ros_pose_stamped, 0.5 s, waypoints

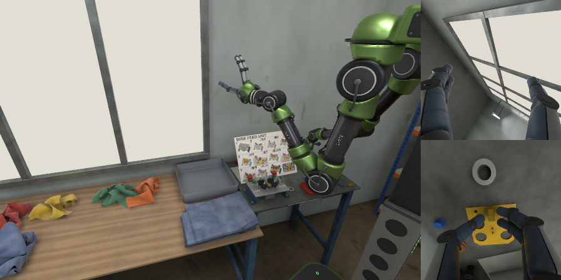R 559 -436 38, 0 0 -100, -85 52 0, 20, tips 0 -19 145, 12 18 147, -12 18 147. L 561 324 740, 77 16 62, 60 13 -79, 126, tips 0 75 145, 12 -74 147, -12 -74 147. Base. Camera -204 973 924, 73 -52 -45, -58 -81 -1
right_pose: {position: {x: 0.5585, y: -0.4357, z: 0.0381}, orientation: {x: 0.488, y: -0.873, z: 0.000, w: 0.001}}
right_gripper: {position: 0.0200}
right_thumb: {thumb_x: 0.0000, thumb_y: -0.0192, thumb_z: 0.1453}
right_index: {index_x: 0.0115, index_y: 0.0178, index_z: 0.1465}
right_middle: {middle_x: -0.0115, middle_y: 0.0179, middle_z: 0.1465}
left_pose: {position: {x: 0.5606, y: 0.3243, z: 0.7398}, orientation: {x: -0.340, y: 0.276, z: -0.565, w: 0.699}}
left_gripper: {position: 0.1261}
left_thumb: {thumb_x: 0.0000, thumb_y: 0.0752, thumb_z: 0.1454}
left_index: {index_x: 0.0115, index_y: -0.0740, index_z: 0.1466}
left_middle: {middle_x: -0.0115, middle_y: -0.0740, middle_z: 0.1466}
base: {forward: 0.0000, left: 0.0000, turn_left: 0.000}

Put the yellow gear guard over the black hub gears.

right_pose: {position: {x: 0.5587, y: -0.4351, z: 0.0251}, orientation: {x: 0.485, y: -0.874, z: -0.001, w: -0.001}}
right_gripper: {position: 0.0096}
right_thumb: {thumb_x: 0.0000, thumb_y: -0.0143, thumb_z: 0.1453}
right_index: {index_x: 0.0115, index_y: 0.0128, index_z: 0.1465}
right_middle: {middle_x: -0.0115, middle_y: 0.0129, middle_z: 0.1465}
left_pose: {position: {x: 0.5608, y: 0.3241, z: 0.7397}, orientation: {x: -0.339, y: 0.277, z: -0.565, w: 0.700}}
left_index: {index_x: 0.0115, index_y: -0.0741, index_z: 0.1465}
left_middle: {middle_x: -0.0115, middle_y: -0.0741, middle_z: 0.1465}
base: {forward: 0.0000, left: -0.0004, turn_left: 0.000}
